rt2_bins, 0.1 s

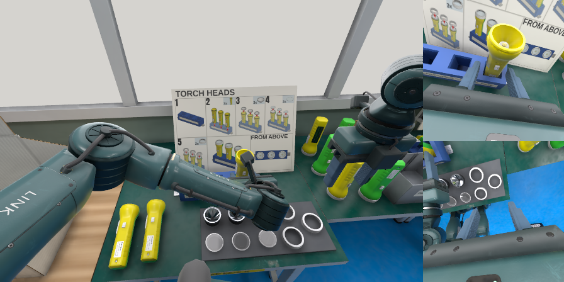R 356 -300 228, 0 0 -100, 1 -100 0, 58. L 481 -124 101, 84 1 -55, 1 -100 0, 52. Base. Head -4 40. Camera 114 -6 550, 76 -5 -64, -7 -100 0

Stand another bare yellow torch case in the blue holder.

0 128 128 128 128 128 128 122 123 139 130 128 149 130 135 128 128 128 128 128
